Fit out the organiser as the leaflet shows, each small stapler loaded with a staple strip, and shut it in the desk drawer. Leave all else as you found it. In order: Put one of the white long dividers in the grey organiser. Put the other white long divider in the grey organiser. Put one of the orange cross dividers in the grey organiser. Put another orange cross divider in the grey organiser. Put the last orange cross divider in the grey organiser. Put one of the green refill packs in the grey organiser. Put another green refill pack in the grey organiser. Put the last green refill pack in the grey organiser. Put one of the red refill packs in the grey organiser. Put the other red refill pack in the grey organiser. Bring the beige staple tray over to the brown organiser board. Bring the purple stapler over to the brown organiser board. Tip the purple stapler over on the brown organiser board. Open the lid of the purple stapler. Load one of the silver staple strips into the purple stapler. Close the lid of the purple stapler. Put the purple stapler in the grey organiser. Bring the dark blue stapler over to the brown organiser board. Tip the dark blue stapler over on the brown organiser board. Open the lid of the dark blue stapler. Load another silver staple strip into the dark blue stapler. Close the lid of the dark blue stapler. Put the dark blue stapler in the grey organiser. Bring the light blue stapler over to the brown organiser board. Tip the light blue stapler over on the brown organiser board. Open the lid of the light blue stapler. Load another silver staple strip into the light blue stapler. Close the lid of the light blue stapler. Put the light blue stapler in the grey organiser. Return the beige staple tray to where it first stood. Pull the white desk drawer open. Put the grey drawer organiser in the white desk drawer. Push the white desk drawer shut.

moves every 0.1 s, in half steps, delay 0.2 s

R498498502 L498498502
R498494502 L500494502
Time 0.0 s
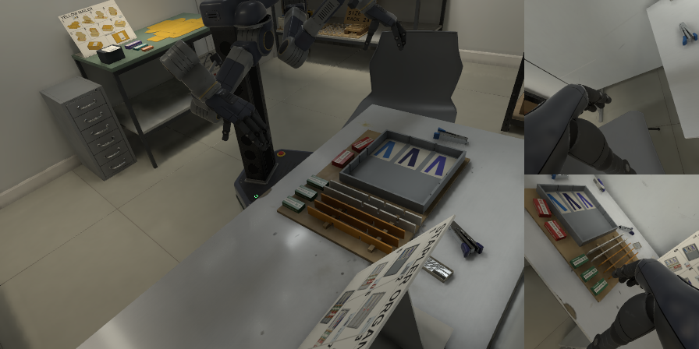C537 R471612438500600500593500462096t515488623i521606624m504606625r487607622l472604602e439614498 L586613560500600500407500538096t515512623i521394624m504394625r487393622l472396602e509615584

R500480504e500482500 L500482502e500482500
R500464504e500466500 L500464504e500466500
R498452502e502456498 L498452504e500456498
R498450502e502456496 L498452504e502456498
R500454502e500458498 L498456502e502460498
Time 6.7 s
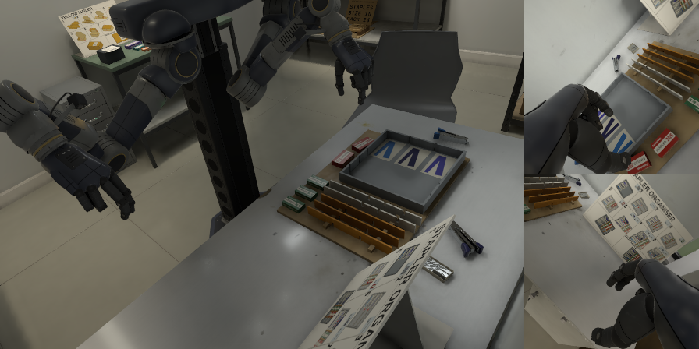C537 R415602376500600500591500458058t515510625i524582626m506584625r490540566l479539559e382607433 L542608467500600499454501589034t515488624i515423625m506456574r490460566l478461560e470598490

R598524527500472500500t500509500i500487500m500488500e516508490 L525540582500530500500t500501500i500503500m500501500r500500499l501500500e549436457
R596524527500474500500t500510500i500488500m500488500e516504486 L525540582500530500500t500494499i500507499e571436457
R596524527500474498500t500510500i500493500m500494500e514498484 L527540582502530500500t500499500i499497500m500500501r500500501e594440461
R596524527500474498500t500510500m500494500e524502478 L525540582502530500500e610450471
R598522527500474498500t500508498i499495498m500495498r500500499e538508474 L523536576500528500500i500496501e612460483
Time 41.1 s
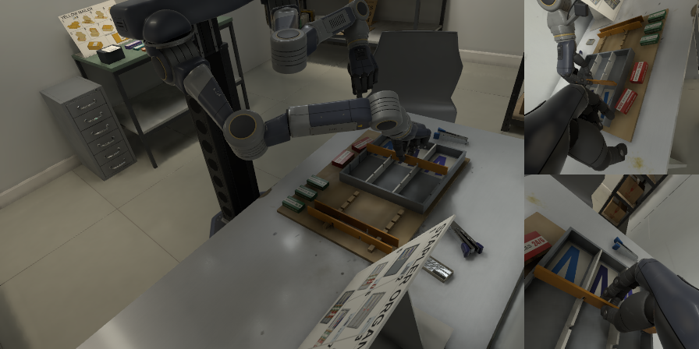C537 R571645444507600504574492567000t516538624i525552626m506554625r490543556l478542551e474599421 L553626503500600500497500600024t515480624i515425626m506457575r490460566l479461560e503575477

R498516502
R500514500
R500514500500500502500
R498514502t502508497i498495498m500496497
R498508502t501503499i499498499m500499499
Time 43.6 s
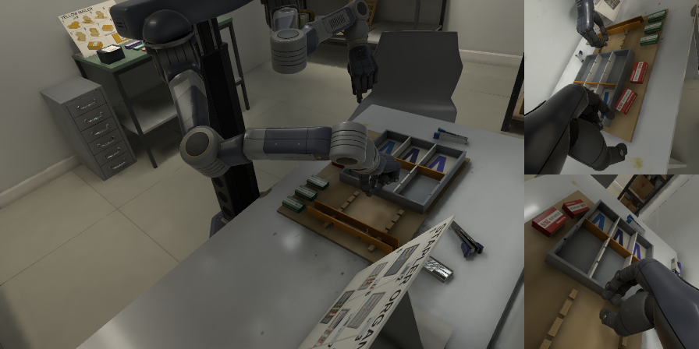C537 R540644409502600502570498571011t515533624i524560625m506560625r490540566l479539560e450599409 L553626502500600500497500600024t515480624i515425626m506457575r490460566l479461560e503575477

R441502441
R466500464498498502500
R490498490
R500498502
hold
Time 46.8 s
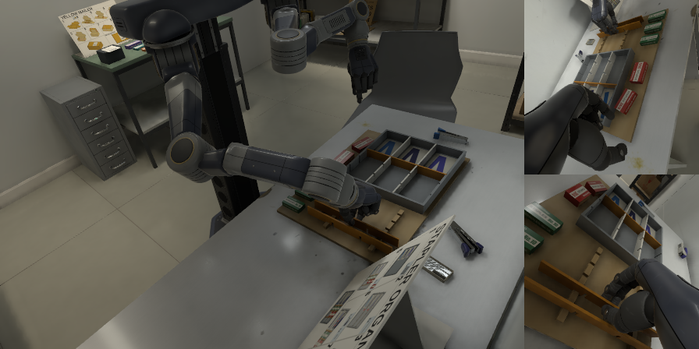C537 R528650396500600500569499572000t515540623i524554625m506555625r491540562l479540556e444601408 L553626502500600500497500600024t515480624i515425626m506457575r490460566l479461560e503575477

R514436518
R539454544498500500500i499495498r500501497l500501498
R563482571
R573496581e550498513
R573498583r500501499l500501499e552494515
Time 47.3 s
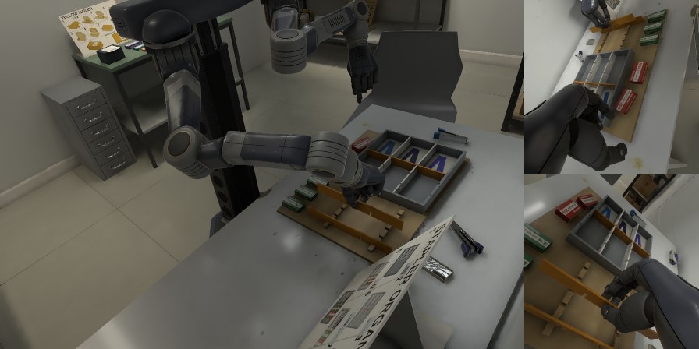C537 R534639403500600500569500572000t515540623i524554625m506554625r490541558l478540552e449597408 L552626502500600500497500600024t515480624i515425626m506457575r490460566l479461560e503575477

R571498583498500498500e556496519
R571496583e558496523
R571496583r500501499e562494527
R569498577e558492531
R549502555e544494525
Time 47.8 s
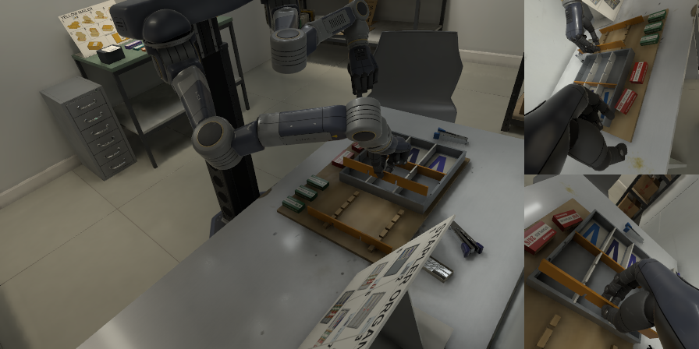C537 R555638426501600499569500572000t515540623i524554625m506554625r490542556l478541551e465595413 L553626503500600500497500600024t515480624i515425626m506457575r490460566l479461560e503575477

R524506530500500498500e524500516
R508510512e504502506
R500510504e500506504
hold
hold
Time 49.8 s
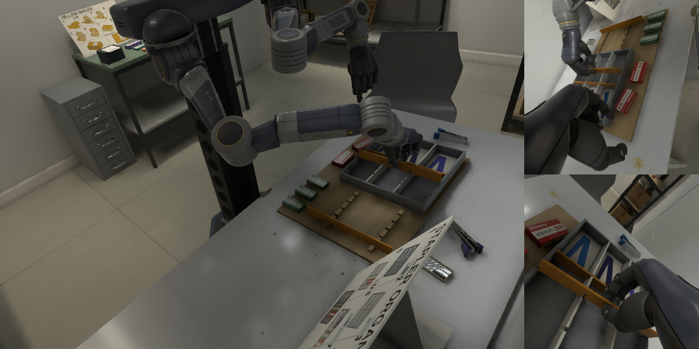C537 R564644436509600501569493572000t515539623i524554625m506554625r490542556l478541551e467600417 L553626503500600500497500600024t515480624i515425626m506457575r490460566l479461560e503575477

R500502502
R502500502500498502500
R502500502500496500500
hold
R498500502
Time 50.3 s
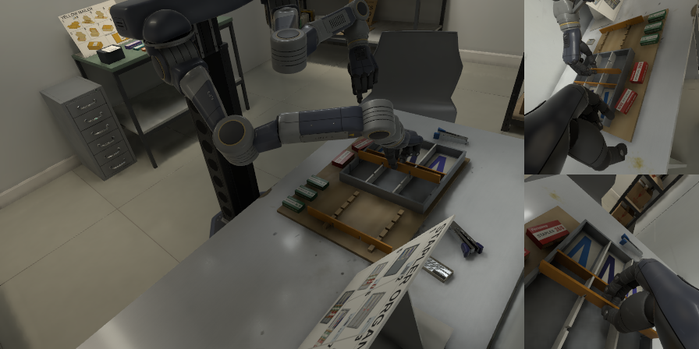C537 R564645436506600504568493573000t515539623i524554625m506554625r489543556l478541551e469600418 L553626503500600500497500600024t515480624i515425626m506457575r490460566l479461560e503575477

R498502500
R498500500500502500500
hold
hold
hold
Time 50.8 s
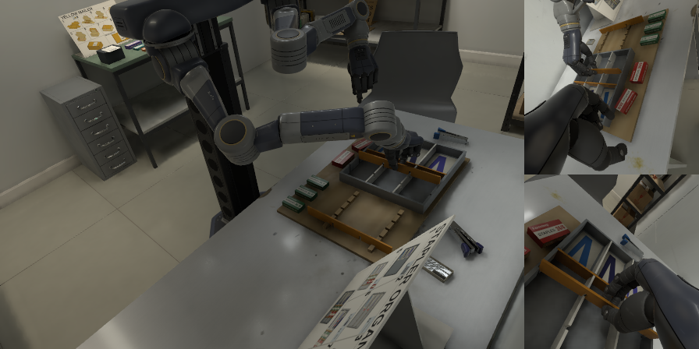C537 R564645436506600504568493573000t515539623i524554625m506554625r489543556l478541551e469600418 L553626503500600500497500600024t515480624i515425626m506457575r490460566l479461560e503575477

hold
hold
R498500500
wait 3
R498504502498500502500
R498512502
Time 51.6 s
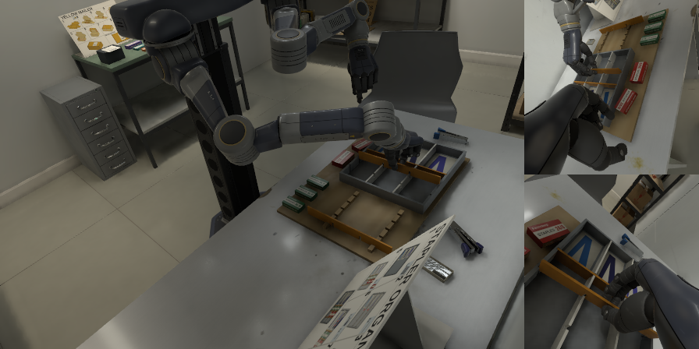C537 R564646436506600504568493573000t515539623i524554625m506554625r489543556l478541551e469600418 L553626503500600500497500600024t515480624i515425626m506457575r490460566l479461560e503575477

R500516502500500502500
R500516502500500504500
R498514502
R498512502498500502500t501507498m500496498
Rt500502499i500499499m500499499
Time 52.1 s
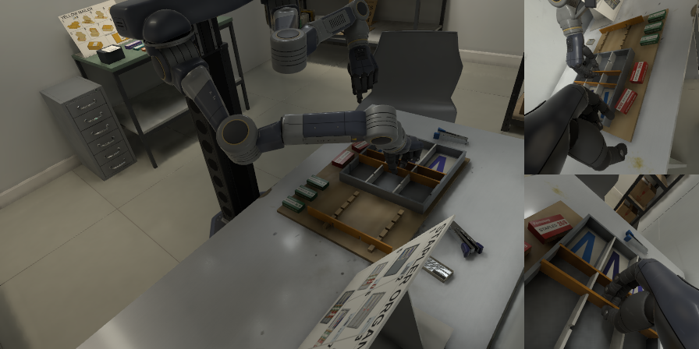C537 R564650436504600503569495573000t515539623i524554625m506554625r489543556l478541551e470601419 L553626503500600500497500600024t515480624i515425626m506457575r490460566l479461560e503575477

R498502502t500499500i500501500m500501500
Rt500498500i500502500m500502500
Rt500497500i500503500m500503500
hold
Rt500499500i500502500m500503500r500499502l500500501
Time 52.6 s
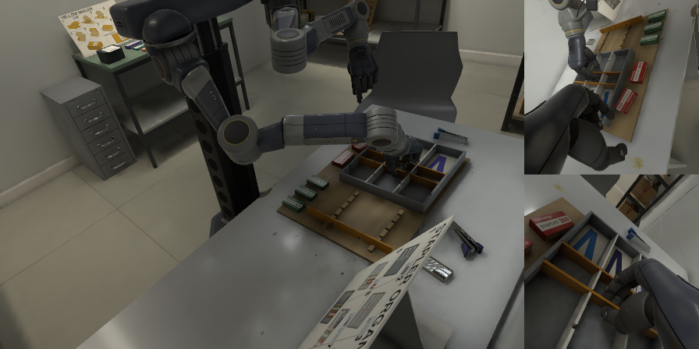C537 R564651436503600503569496573005t515537624i524556624m506556625r489543556l478541551e470601420 L553626503500600500497500600024t515480624i515425626m506457575r490460566l479461560e503575477

Rt500499501i500502501r501498503
R498492500r500499503l501498505
R494466494r500499506l501499503
R484444484t500499500l501498504e488474478
R460460461m500501501r500499505l501498503e470482470
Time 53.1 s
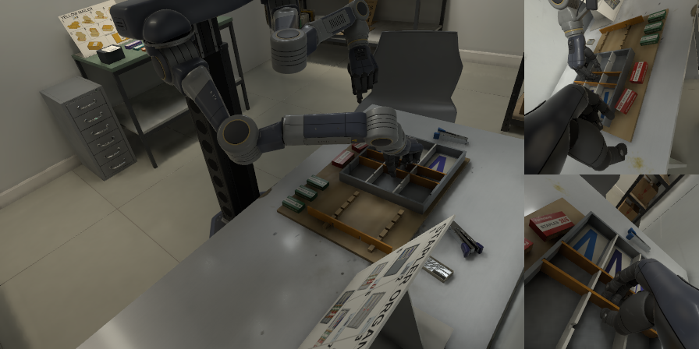C537 R564648435503600503569496573010t515535624i524559625m506559625r490541561l478540555e470600419 L553626503500600500497500600024t515480624i515425626m506457575r490460566l479461560e503575477

R437488437498500502500i500501500r500500502
R429500427r500500502l500500502
R429502425500500502500
R429502425498500504500e452498481
R429500427e454494481
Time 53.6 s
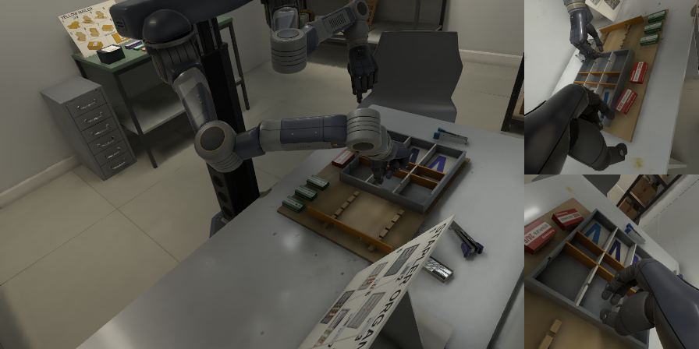C537 R548643418502600502569497573011t515534624i524560625m506560626r490540566l479538559e457600411 L553626502500600500497500600024t515480624i515425626m506457575r490460566l479461560e503575477

R429500427498500502500e456496485
R429502427e460494486
R429500425498500502500
R435500431
R462500460
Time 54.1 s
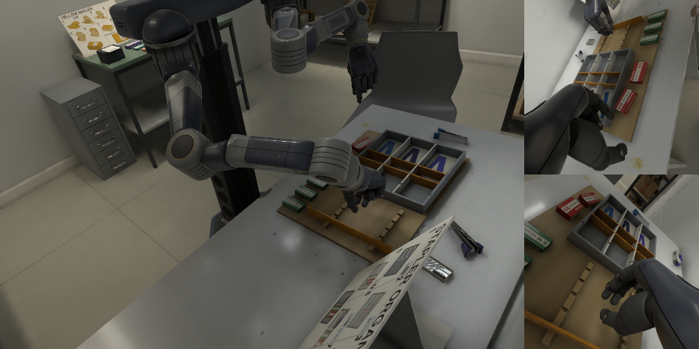C537 R528644397501600500569499573011t515534624i524560625m506560626r490540566l479539559e443598407 L553626502500600500497500600024t515480624i515425626m506457575r490460566l479461560e503575477

R488500490
hold
hold
hold
hold
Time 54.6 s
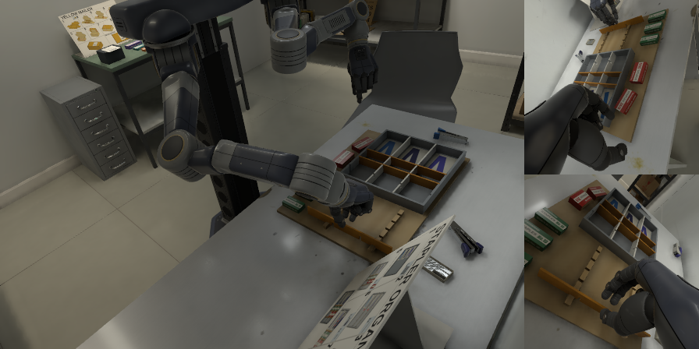C537 R523644392500600500569500573011t515534624i524560625m506560626r490540566l479539559e441598407 L553626502500600500497500600024t515480624i515425626m506457575r490460566l479461560e503575477

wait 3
R502514502
R502528502500500502500
R502528504
R500518502
R498508502
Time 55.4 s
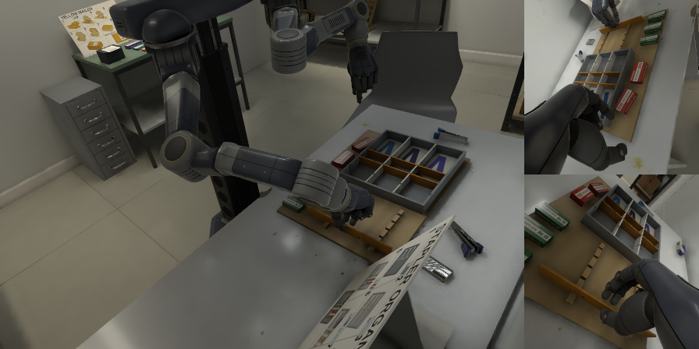C537 R524649392499600500569500573011t515534624i524560625m506560626r490540566l479539559e442600407 L553626502500600500497500600024t515480624i515425626m506457575r490460566l479461560e503575477

hold
hold
R500498502t500504500i500495500m500495500
Rt500505500m500494500
Rt500505500i500494500m500494500
Rt500504500i500494500m500494499
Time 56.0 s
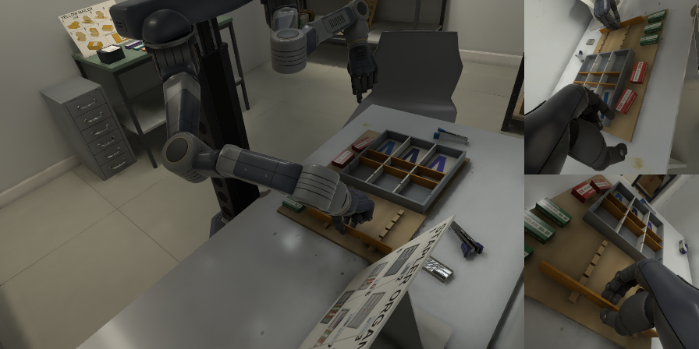C537 R524650392499600500569500573007t515536624i524558626m506557626r490540566l479539559e442600408 L553626502500600500497500600024t515480624i515425626m506457575r490460566l479461560e503575477

Rt500501500i499499500m500498499
Rt501506498i499498499m500497498r500500499
Rt502511496i498497498m500496497r500500497l501501498
Rt502512495i499495497m500495497
R500496502i499494497m499493497r500500497l501501497
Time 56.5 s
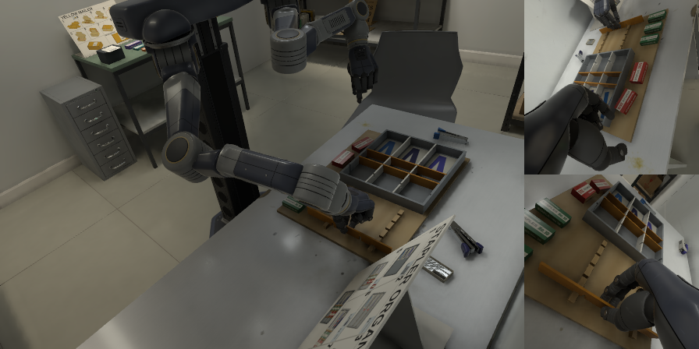C537 R524650392499600500569500573001t515538625i524554626m506554626r490540565l479539559e443600408 L553626502500600500497500600024t515480624i515425626m506457575r490460566l479461560e503575477

R500486502t501511497r500500497
R500472504i499494498l500500498
R504450508r500500497l500500498e500476490
R514438518e502470490
R537456546498500500500t501511496r500501497l500501498
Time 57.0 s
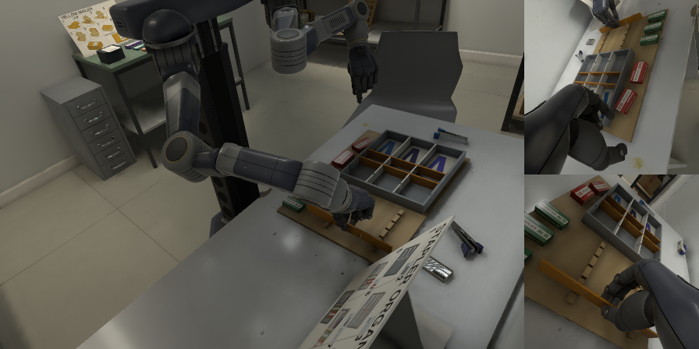C537 R524646392499600500569500573000t515539624i524554625m506554626r490540561l479540555e442598407 L553626502500600500497500600024t515480624i515425626m506457575r490460566l479461560e503575477

R561482571
R573496581500500498500
R575498583r500501498l500501498e548502513
R573498583498502498500e550496513
R569498581e554496517
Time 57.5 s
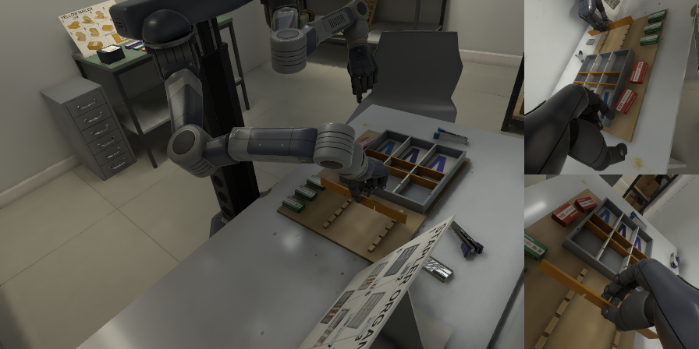C537 R538639407500600500569500573000t515539624i524554625m506554626r490541558l478541553e451596408 L553626502500600500497500600024t515480624i515425626m506457575r490460566l479461560e503575477

R565500577e554496521
R557502565
R532508538498500498500
R510512514
R498508504
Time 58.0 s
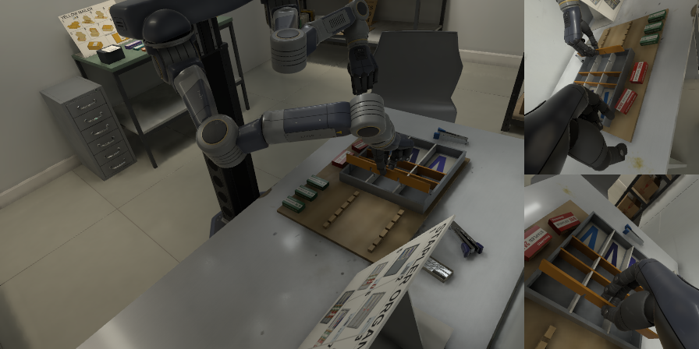C537 R556639427500600498569501572000t515539624i524554625m506554626r490542556l478542551e464596413 L553626503500600500497500600024t515480624i515425626m506457575r490460566l479461560e503575477

hold
R498500500
hold
hold
R498502502502498494500
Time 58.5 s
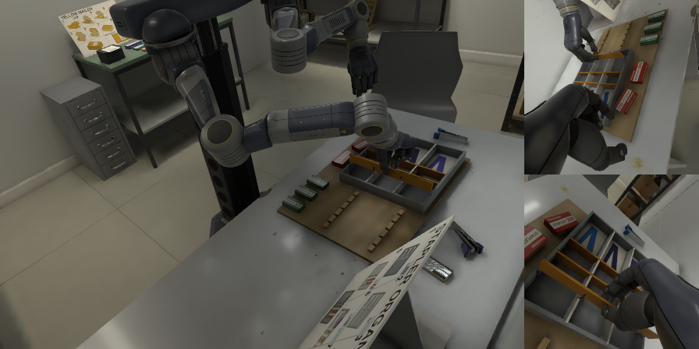C537 R556641427501600498569501572000t515539624i524554625m506554626r490542556l478542551e464596413 L553626503500600500497500600024t515480624i515425626m506457575r490460566l479461560e503575477

R496504500502496490500
R496506498500496492500
R496506500
R498506502
R498504502498500498500
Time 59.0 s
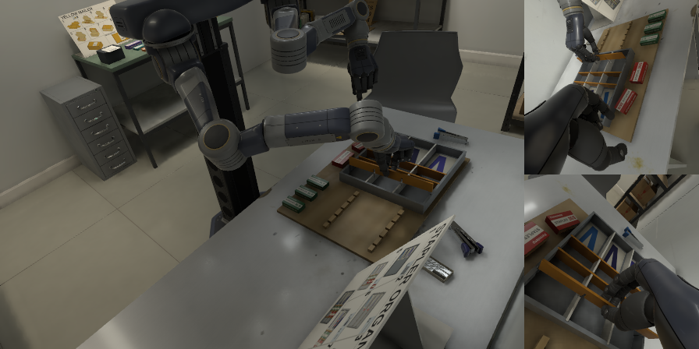C537 R556642427506600499568497574000t515539624i524554625m506554626r490542556l478542551e462599413 L553626502500600500497500600024t515480624i515425626m506457575r490460566l479461560e503575477

R500502504
R502502504500500500500
R502502504500502502500
R500500504
R496500504500502500500
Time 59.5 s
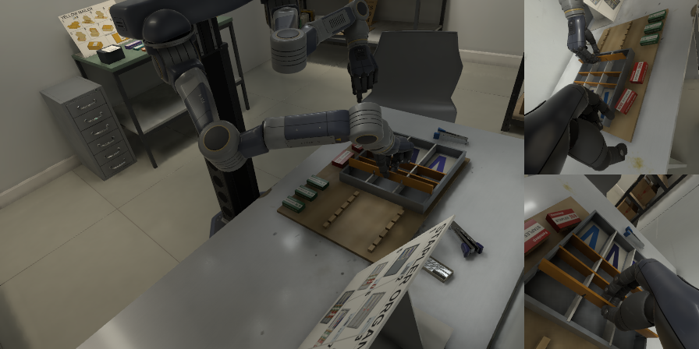C537 R556644427506600498568497573000t515539624i524554625m506554626r490542556l478542551e461600414 L553626503500600500497500600024t515480624i515425626m506457575r490460566l479461560e503575477

R494502502502502500500
R496504500502500502500
R500502500504500504500
hold
R502500502500498502500
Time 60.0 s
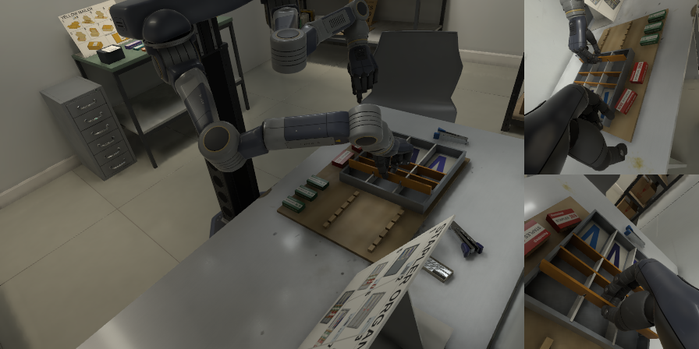C537 R556645427505600500569497573000t515539624i524554625m506554626r490542556l478542551e462600414 L553626503500600500497500600024t515480624i515425626m506457575r490460566l479461560e503575477

R502500504500496500500
R500500504500496500500
hold
R498500500500502500500
hold
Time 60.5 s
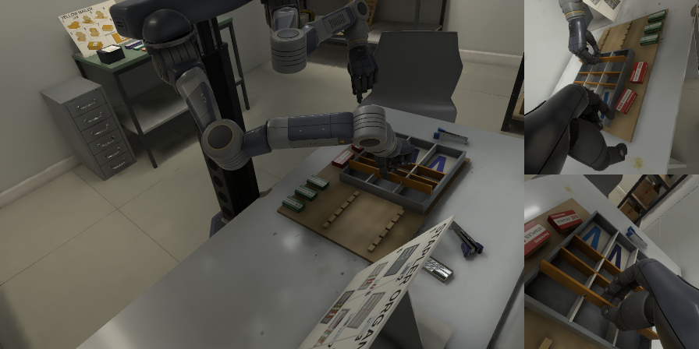C537 R556645428504600501567497574000t515539624i524554625m506553626r490542556l478542551e463600414 L553626503500600500497500600024t515480624i515425626m506457575r490460566l479461560e503575477

hold
hold
R500500502500500502500
R498502502502502504500
hold
R498500502500502500500
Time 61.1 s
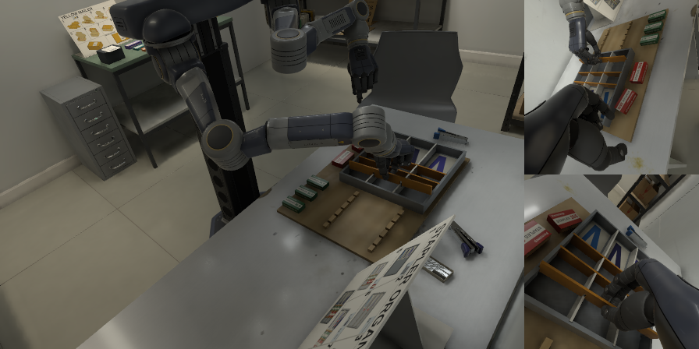C537 R556645428503600501568497573000t515539624i524554625m506553626r490542556l478542551e463600415 L553626503500600500497500600024t515480624i515425626m506457575r490460566l479461560e503575477

R498500502500500500500
R500500504500496500500
R502500502500498500500
R500500500502502502500
hold
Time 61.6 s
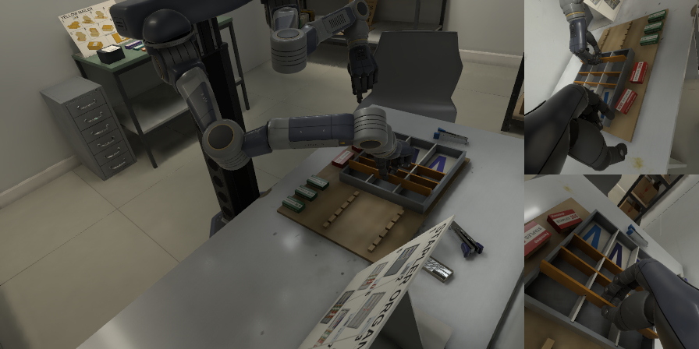C537 R556646428502600502568497574000t515539624i524554625m506553626r490542556l478542551e464600415 L553626503500600500497500600024t515480624i515425626m506457575r490460566l479461560e503575477

hold
R498506502498500498500
R498514502
R498518502
R498518502498498498500t501509497i499496499m500495498r500501500
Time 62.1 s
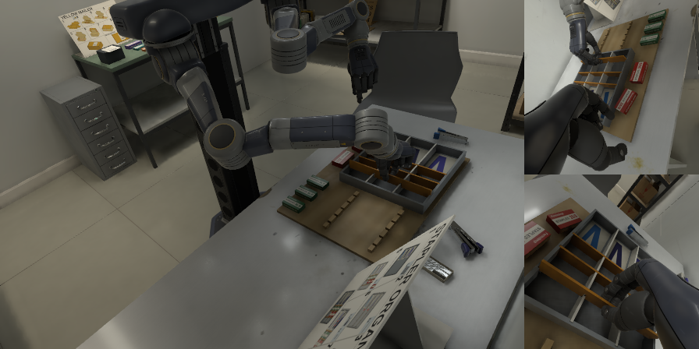C537 R556647427502600502568497573000t515539624i524554625m506554626r490542556l478542551e463601415 L553626503500600500497500600024t515480624i515425626m506457575r490460566l479461560e503575477

R500510504t500503499i500499500m500498499
R500502502500500500500t500499500i500501500m500501500r500499500
Rt500498500i500502500m500502500r500499500
R498500502t500497500i500503500m500503500
Rt500496500i500504500m500504500
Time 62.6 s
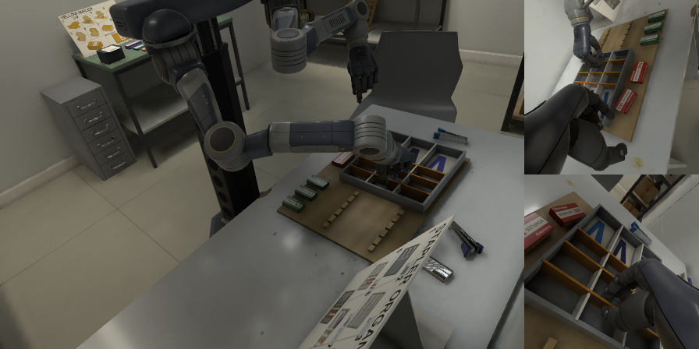C537 R556650428503600501568497573002t515538625i524555626m506555626r490542556l478542551e464602416 L553626503500600500497500600024t515480624i515425626m506457575r490460566l479461560e503575477

Ri500504500m500505500r500500503l500500503
Rr500499504l500499503
Rr500499507l501498506
Rl500499503
R498494502t500497500i499504500m500503500r500500504l500500503e500490494
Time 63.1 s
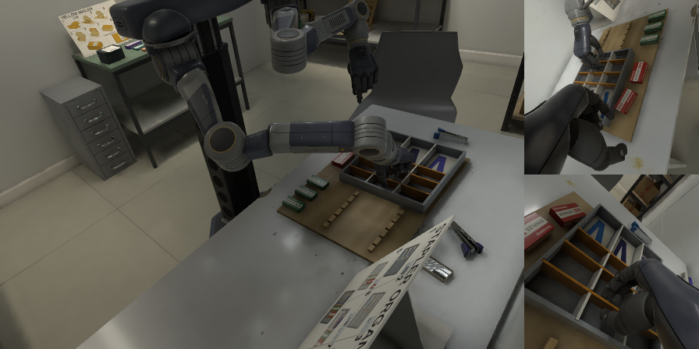C537 R556650428503600501568497573012t514533624i524560625m506560626r490541560l478541554e463602416 L553626503500600500497500600024t515480624i515425626m506457575r490460566l479461560e503575477

R492468504500506500500t500488500i499512500m500511500l500500502
R484446504500516500500t500481500i500519500m500519500r500500502
R464460508498538500500t501477500i500523500m500522500l501499502
R444484515500558502500m500516500
R434496519502566502500m500508499
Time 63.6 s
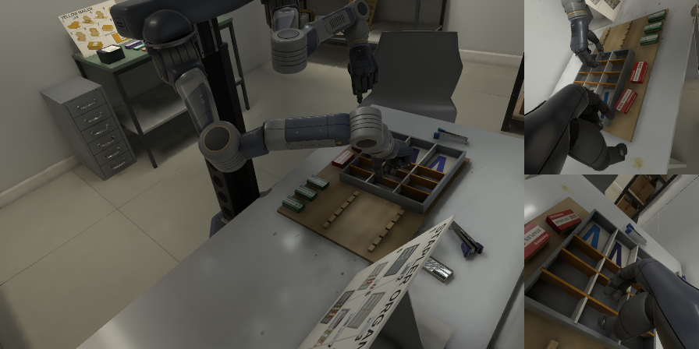C537 R553643428503600501575497566042t515519625i524576626m506576626r490541566l478540558e456601412 L553626503500600500497500600024t515480624i515425626m506457575r490460566l479461560e503575477

R434498519500568500500
R436498521500566500500e430520501
R436496521502566502500
R436498521502568502500
R436498519500568502500
